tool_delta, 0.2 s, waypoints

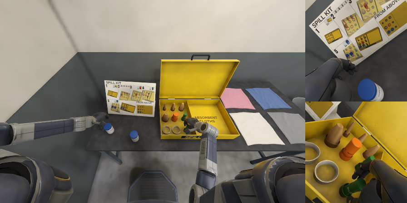R 267 723 344, 0 100 2, -18 -1 98, 39, tips 15 20 124, 24 74 125, 6 74 125, -10 40 62, -21 39 57. L -340 661 348, 1 100 0, -9 0 -100, 80, tips 15 1 124, 24 -94 125, 7 -94 126, -10 -40 66, -22 -39 59. Base. Head 0 50. Camera 788, 0 77 64, 100 0 0

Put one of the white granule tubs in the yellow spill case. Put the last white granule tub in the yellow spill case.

R500500500500500500501t500500500i500500500m500501500r500499504l501501502 L500500500500500500499t500500500i500500500m500500500r500500500l500500500 B500500500
